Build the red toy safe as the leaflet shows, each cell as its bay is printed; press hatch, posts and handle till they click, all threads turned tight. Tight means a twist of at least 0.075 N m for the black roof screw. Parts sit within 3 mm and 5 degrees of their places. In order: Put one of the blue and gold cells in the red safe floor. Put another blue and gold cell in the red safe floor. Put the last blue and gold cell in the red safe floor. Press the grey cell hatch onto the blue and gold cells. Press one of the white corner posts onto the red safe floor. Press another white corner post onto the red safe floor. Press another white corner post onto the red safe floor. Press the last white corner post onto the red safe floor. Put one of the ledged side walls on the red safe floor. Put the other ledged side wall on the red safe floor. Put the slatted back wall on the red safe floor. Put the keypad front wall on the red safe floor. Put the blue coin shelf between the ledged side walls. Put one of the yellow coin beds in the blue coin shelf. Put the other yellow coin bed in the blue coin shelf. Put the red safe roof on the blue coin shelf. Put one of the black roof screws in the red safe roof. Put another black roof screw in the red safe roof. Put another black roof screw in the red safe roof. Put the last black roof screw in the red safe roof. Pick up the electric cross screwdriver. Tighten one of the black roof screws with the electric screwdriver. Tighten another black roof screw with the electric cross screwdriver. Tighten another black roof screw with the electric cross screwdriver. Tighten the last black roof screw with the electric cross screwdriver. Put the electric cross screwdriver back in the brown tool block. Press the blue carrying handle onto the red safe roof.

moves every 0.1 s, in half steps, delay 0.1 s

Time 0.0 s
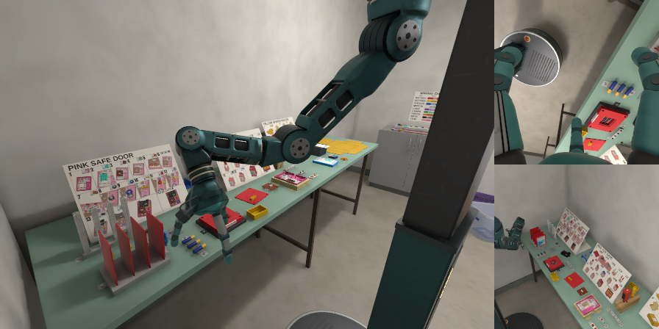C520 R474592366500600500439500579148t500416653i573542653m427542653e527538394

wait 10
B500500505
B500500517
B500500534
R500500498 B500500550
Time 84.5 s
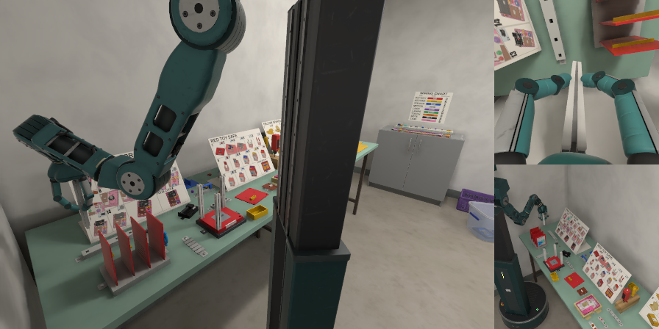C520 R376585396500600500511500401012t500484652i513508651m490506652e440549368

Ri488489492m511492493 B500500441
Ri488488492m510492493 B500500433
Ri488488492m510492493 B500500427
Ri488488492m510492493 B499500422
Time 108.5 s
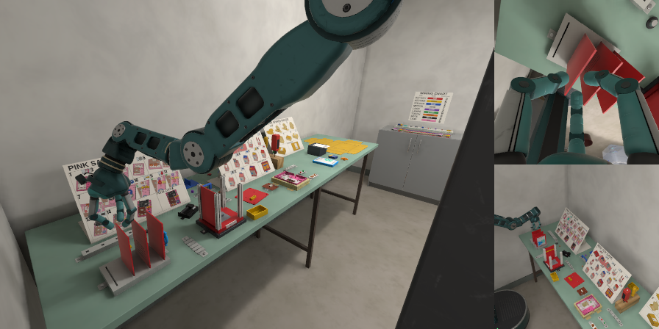C520 R407592385501600500568499573024t500479652i517510653m482510652e476533365

R507518506497500505500
R512536509494500507500
R511552507495500505500
R501554502t500502500i497499500m502499500
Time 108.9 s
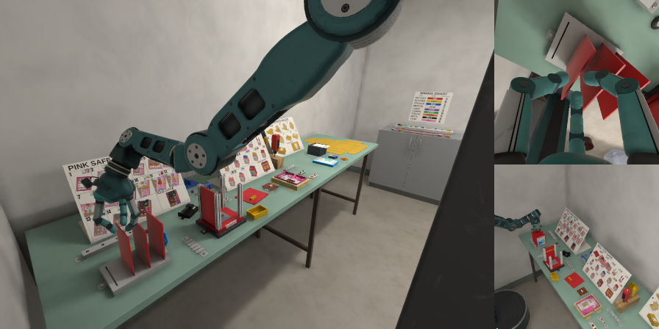C520 R408596386498600498568503573024t500479652i517510653m482510652e478534366

R498548500t500504500i496497500m504498500
R496534499t500504500
R498520500t500504500i495497500m504498500
R500508500t500504500i495497500m504498500
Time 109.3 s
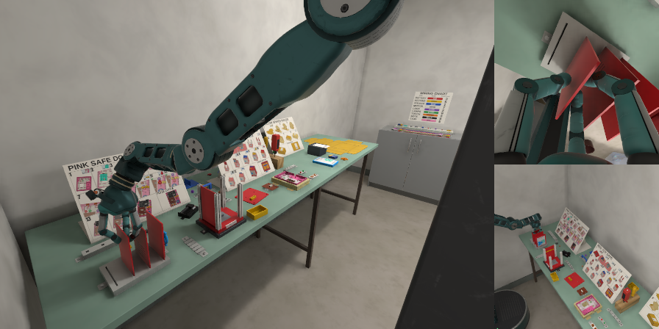C520 R408607386497600497568504573017t500483652i514508652m485508652e476532367

R502504499t500504500m504498500
R502504499t500504500i496498500m504497500
Rt500499500i496498500m501500500
Ri496498500
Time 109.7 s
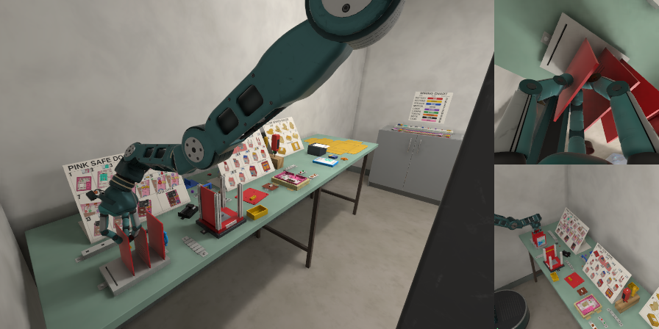C520 R408607386497600497568504573009t500486653i509505652m488507653e476532368

Ri496498500
Rt500504499i498499499m505497498
Rt500509496i493496495m511494494
Rt500514494i488493491m516491490
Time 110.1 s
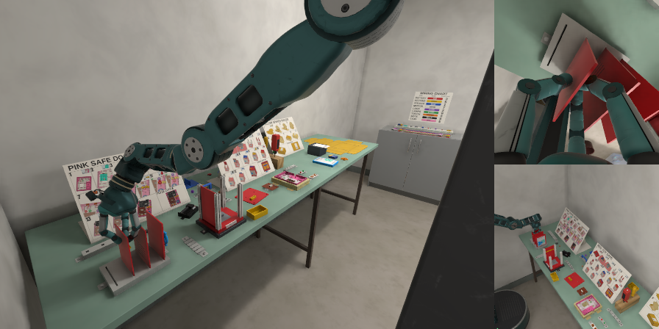C520 R408607386497600497568504573005t500485653i505503651m489506653e476532368

Rt500514493i488493491m517490490
hold
R500500500
R500492500
R500480500
